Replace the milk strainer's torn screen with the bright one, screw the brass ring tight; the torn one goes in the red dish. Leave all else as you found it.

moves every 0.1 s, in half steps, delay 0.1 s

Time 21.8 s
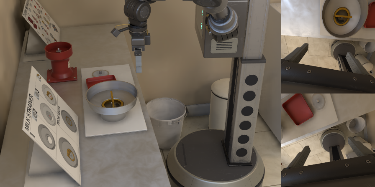C532 R482683709500600500500500600110e527589757 L491684601500600500500500600110e550605581

hold
B500500504
B502500513
B504500527
L502500496 B505500540
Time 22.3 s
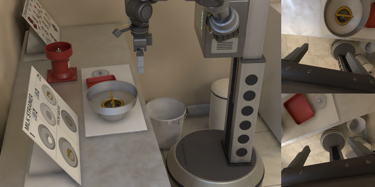C532 R481683705500600500496500600110e524589755 L495683597500600500496500600110e555605579

R500500496 B506500551
B508500560
L503500499 B509501568
R501500498 B509501572
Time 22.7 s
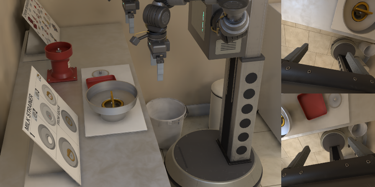C532 R481683687500600500481500598110e517589745 L511683583500600500481500598110e569605575

B509501575
B510501575
B510501573
B509501567
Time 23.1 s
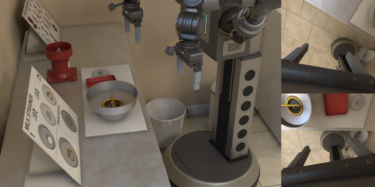C532 R486683661500600500459500591110e508590726 L538684566500600500459500591110e597605572

B507501561
B506500552
B505500541
R498500504 B504500529
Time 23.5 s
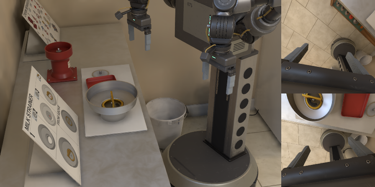C532 R493683643500600500444500583110e503590709 L561684558500600500444500583110e619605574

L497500503 B502500516
R496500505 L494500504
hold
hold
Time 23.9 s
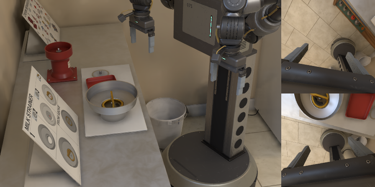C532 R495683639500600500441500580110e502589704 L566684557500600500441500581110e626605575

L500498500
R501500498 L501500498
hold
hold
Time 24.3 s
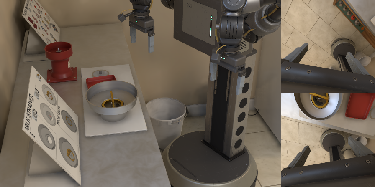C532 R495683639500600500441500581110e502589704 L566684557500600500441500581110e626605575

hold
R486500507500508500494
R469500513500518500480
R443500521500530500500
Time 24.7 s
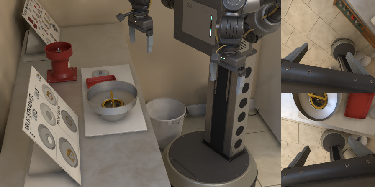C532 R493683640500600500444500583110e502589705 L566684557500600500441500581110e626605575

R421500532500542500461
R403500539500552500500e432516532
R395500542500558500471e423524533
R391500543500560500500e428528532
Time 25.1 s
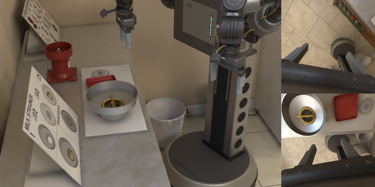C532 R472683648500600500480500598057e488593712 L566684557500600500441500581110e626605575

R393500542500558500481e434532528
R403500539502554501500e438536524
R414500533501548503493e452530516
R435500525501536503500e467522510
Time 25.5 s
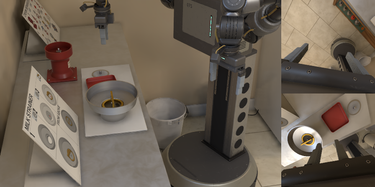C532 R453683655501600500517500599032e477598716 L566684557500600500441500581110e626605575

R458500517502524501500e478518506
R481500509e488512503
hold
R500498500499500502500
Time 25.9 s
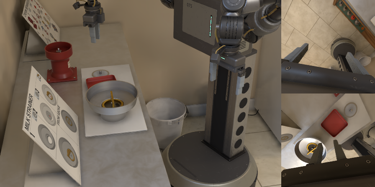C532 R445683658501600500531500595032e471602718 L566684557500600500441500581110e626605575

hold
hold
hold
hold
L503498497
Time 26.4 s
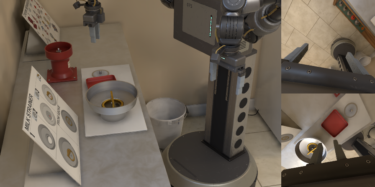C532 R445683658500600500531500595032e471602718 L566684557500600500441500581110e626605575

L509498495501502503500
L511498494500504504500
L515498491499506506500
L520498489499508506500
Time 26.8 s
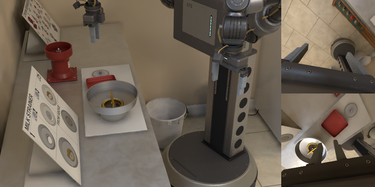C532 R445683658500600500531500595032e471602718 L568683556498600500442499582110e628606575

L523498488501508509500
L523500486501510509500
L526502485500512511500e545518502
L528504486499514513500
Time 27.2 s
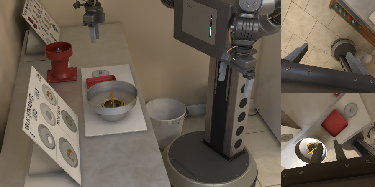C532 R445683658500600500531500595032e471602718 L573683553491600501449495586110e636609575

L529506488499516513500
L529508488500518515500
L527512488499520517500
L522518490499522517500e551550498
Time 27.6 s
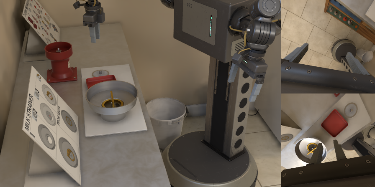C532 R445683658500600500531500595032e471602718 L579685550479598503463489592110e651619574

L518524493498526519500e546552498
L512526497496530520500e546564494
R500500500 L504530500496532520500e540572489
L495534502495536522500e531578487
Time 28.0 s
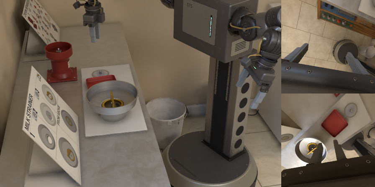C532 R445683658500600500531500595032e471602718 L582690549467594506482487598110e659629573

L482536506494540525500
L469536511493542527500
L449534517491544531500
L426526525491546537500e484598471
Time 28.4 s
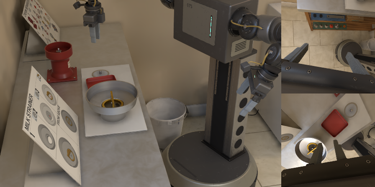C532 R445683658500600500531500595032e471602718 L576698551450585516519493598110e664652569

L400516531492546544500
L376498536497542549500e443602461
L356478547503536554500e425602462
L347452554510532559500e413590465
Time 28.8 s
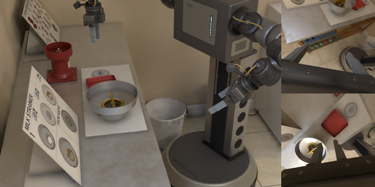C532 R445683658500600500531500595032e471602718 L554699558433568530546507588110e657669563

L347430563516528559500e405580473
L348410570520526561500e393570476
L355392580523526560500e382560482
L367382587523528558500e369554490
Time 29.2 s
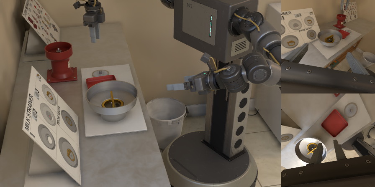C532 R445683658500600500531500595032e471602718 L517680574420525555560522577110e628690555

L381378595521530557500e364544499
L394386607516532555500e358530507
L404408624507538551500e350510515
L410448644490544548500e345490523
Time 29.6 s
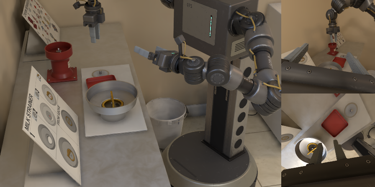C532 R445683658500600500531500595032e471602718 L496659594432492572565537566110e605695555

L421498655472546545500
L439542648460544542500
L460566629458542538500
L478576608461540536500
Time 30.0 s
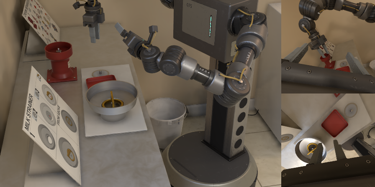C532 R445683658500600500531500595032e471602718 L480661626464494593565570530110e573689561

L491578592464540535500e416448540
L499578580464540535500e420442544
L503570564468540534500e427436545
L505562550471538531500e436432549
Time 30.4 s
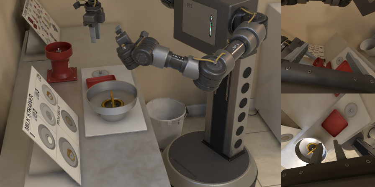C532 R445683658500600500531500595032e471602718 L478677645493514599547588491110e554677570

L506556537473536532500e441432551
L506548527474534535500e448432552
L502544516476532536500e457434556
L497540507475532537500e459432556
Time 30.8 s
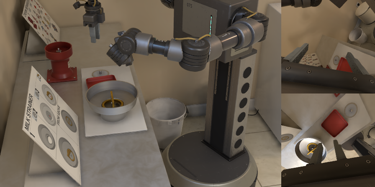C532 R445683658500600500531500595032e471602718 L479690653514536592514592462110e538659583

L494538498474532541500e467434558
L489536489470532544500e472434555
L486532481470532544500e477440553
L482530471470534546500e482442553
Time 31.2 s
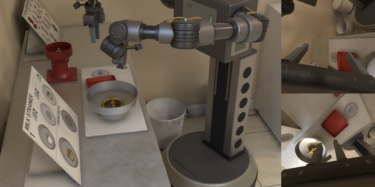C532 R445683658500600500531500595032e471602718 L477697652520556580480583447110e533649592

L481526464469536543500e486448548
L479520458467538542500e490448548
L478514454468538539500e494454545
L478506449469538537500e495458543
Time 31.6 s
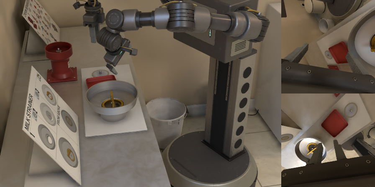C532 R445683658500600500531500595032e471602718 L473703642517581557438553443110e530635605

L477500447469538532500e497460542
L477492447469536528500e500460541
L481488448470534524500e500468537
L483484449472534521500
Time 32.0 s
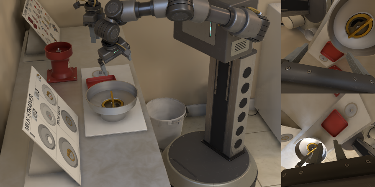C532 R445683658500600500531500595032e471602718 L468701630510594533415525454110e530627614

L484482452473530517500
L484478456477528514500
L486476461477526512500
L489476465480522511500e498486525
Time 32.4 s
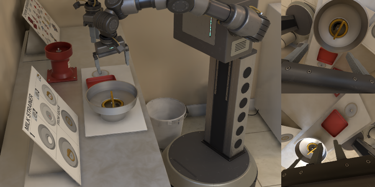C532 R445683658500600500531500595032e471602718 L464697621504599514405508471110e530621620

L491480470482518507500e500490520
L493482475485516505500e501490518
L493484480488514503500
L495488485492508503500
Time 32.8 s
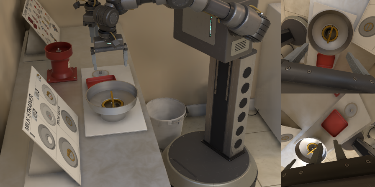C532 R445683658500600500531500595032e471602718 L463693615501600502401501483110e530619624

L498492490495506502500
L500496496
hold
hold
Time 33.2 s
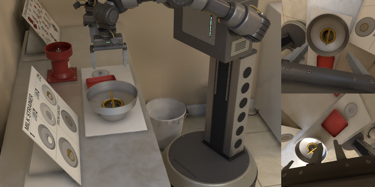C532 R445683658500600500531500595032e471602718 L462692614500600500401500486110e531619624

L500516500500500500490
L500534500500500500464
L500560500
L500582500500498500460e488544467
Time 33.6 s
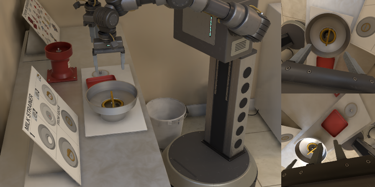C532 R445683658500600500531500595032e471602718 L462697614500600500401500486086e530620623

L500592500500498500470e482558466
L500588500500500500474e483560469
L500570500
L502546501499500502500
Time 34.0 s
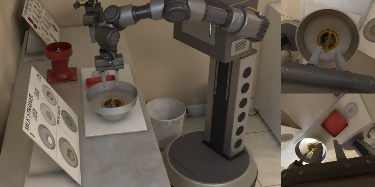C532 R445683658500600500531500595032e471602718 L462716614500600500401500485038e527631617

L502520501
hold
hold
hold
L500512500500500500496
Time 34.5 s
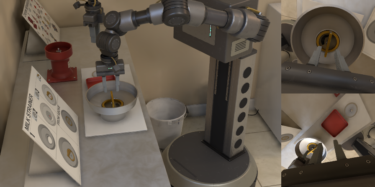C532 R445683658500600500531500595032e471602718 L462720614500600500401500485038e526634615

L501526498501500498494
L503540499
L500546500
L500542500e491540490
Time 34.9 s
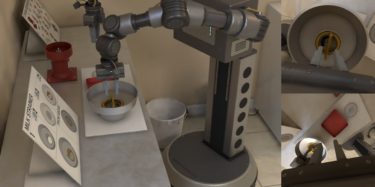C532 R445683658500600500531500595032e471602718 L462726614500600500401500485032e525639614

L500530500
L503516499
hold
L500500500
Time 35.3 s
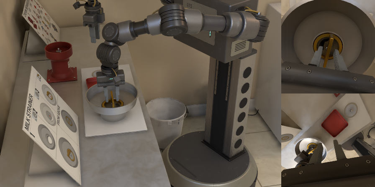C532 R445683658500600500531500595032e471602718 L462732614500600500401501485032e524644612

L499500502500500500468
hold
hold
hold
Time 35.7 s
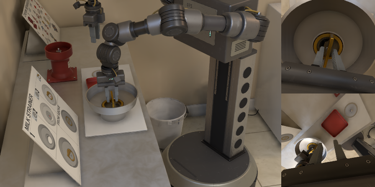C532 R445683658500600500531500595032e471602718 L462732614500600500401501485017e524644613

hold
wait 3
L501508498
L500514500500498500500
L501516498500480500500
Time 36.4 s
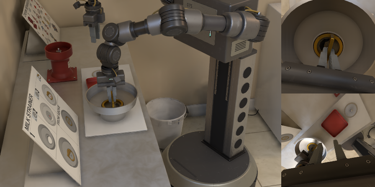C532 R445683659500600500531500595032e471602718 L462732614500600500401500484008e524644613

L500516500500456500500
L500514500500432500500
L500512500500412500500
L500510500501398498500
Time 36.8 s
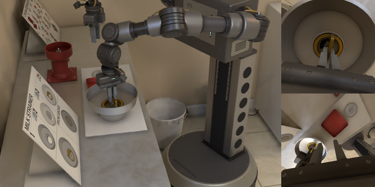C532 R445683658500600500531500595032e471602718 L462732614500600500419500441008e523647612

L500508500501390498500e496522498
L502508501500388500500e500508496
L502508501500386500500e499506497
L502508501500386500500e498508499
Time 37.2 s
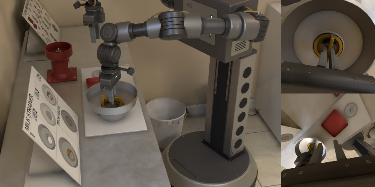C532 R445683658500600500531500595032e471602718 L462732614500600500479500402008e523649611

L502508501500386500500e501502498
L502508501500384500500e501500498
L502508501500386500500e499506497
L502508501500386500500e498506499
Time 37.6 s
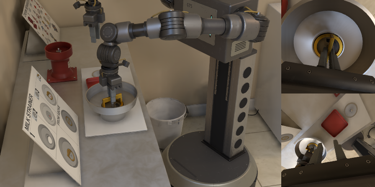C532 R445683658500600500531500595032e471602718 L462732614500600500559500419008e523649611

L502508501500386500500e501502498
L502508501500398500500e501502498
L502506501500410500500e498504499
L502504501500432500500e497502501
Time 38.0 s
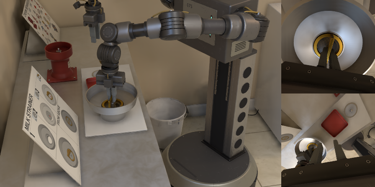C532 R445683658500600500531500595032e471602718 L462732613500600500599500485008e523649611

L502502501500452500524
L500502500500476500500
L500502500501490498500
hold
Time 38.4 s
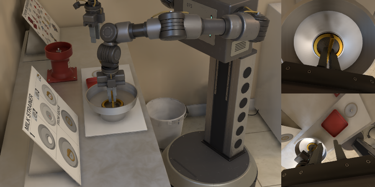C532 R445683658500600500531500595032e471602718 L462732613500600500599500514015e523649611

L501500503500500500500
hold
L500496500500502500500
L500482500500514500500
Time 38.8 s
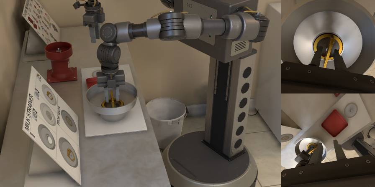C532 R445683658500600500531500595032e471602718 L463732614501600500599499514032e523649611

L500468500500530500500e507466505
L500462500500552500500
L502466501500570500500
L500480500500588500500
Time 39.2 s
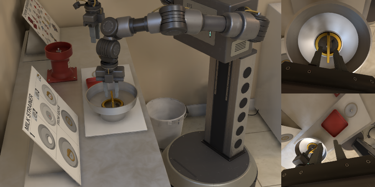C532 R445683658500600500531500595032e471602718 L462725614501600500599499485032e524644612

L501494498500600500500
L500500500500606500500e506482502
L500500500502608501500e503492499
L500500500502608501500e501500498
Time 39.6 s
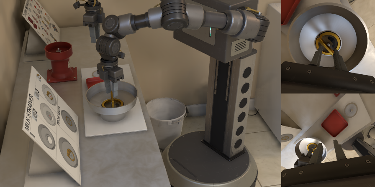C532 R445683658500600500531500595032e471602718 L462724614501600500563500422032e525638614

L500500500500608500500e502504496
L500500500500608500500e501502498
L500500500500608500500e503496499
L500500500500608500500e501502498
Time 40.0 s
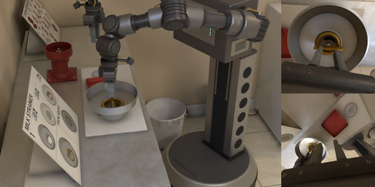C532 R445683658500600500531500595032e471602718 L462724614500600500487500401032e525638614

L500498500500606500500
L501500498500606500500e500498500
L500502500500604500500e498506499
L502518501502588501500e497516492
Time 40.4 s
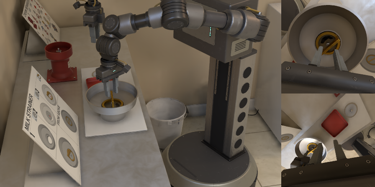C532 R445683658500600500531500595032e471602718 L463724614500600500420500440032e525638614

L500530500500568500500e496522494
L501536498500546500500e493526495
L500532500500530500468e495522496
L500518500500514500500
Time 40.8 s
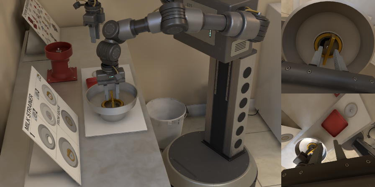C532 R445683658500600500531500595032e471602718 L462731613500600500401500484032e524643612

hold
hold
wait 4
L500502500
L500506500500496500500
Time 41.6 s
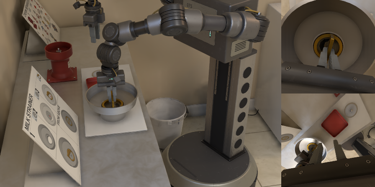C532 R445683658500600500531500595032e471602718 L463732614500600500401500486008e524643612

L500508500500480500500
L500508500500458500500
L500508500500436500500
L500506500500418500500
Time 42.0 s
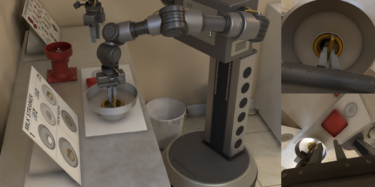C532 R445683658500600500531500595032e471602718 L463732614500600500409500458008e524645612

L500506500500402500500
L500506500500396500500
L500506500500394500500e499510497
L500506500500392500500
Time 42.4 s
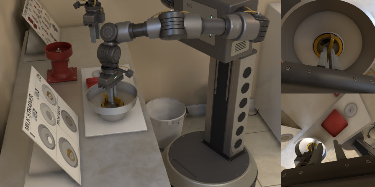C532 R445683658500600500531500595032e471602718 L463732614500600500453500412008e523649611

L500508500500390500500e501502498
L500506500500392500500
L500508500500394500500e501500498
L500508500500390500500
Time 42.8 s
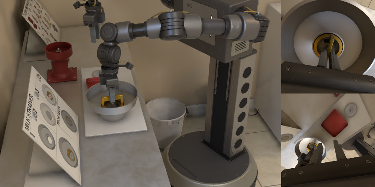C532 R445683658500600500531500595032e471602718 L463732614500600500530500405008e523649611

L500508500500390500500e501500498
L500508500500392500500
L500508500500392500500e501500498
L500508500500392500500
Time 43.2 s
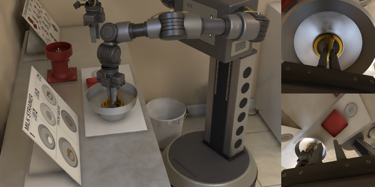C532 R445683658500600500531500595032e471602718 L463732614500600500593500464008e523649611

L500508500500392500500e497506501
L500508500500392500500e500498500
L500508500500392500500e499498502
L500508500501392498500e500504500
